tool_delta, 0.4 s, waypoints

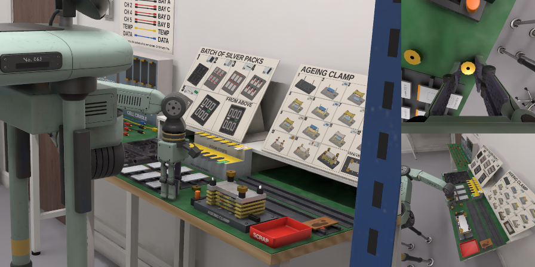R -57 602 1796, 0 100 0, -54 0 -84, 24. Base. Camera 1424, 1 23 97, 100 -4 0

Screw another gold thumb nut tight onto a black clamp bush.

R525500439500500451494 B500500500
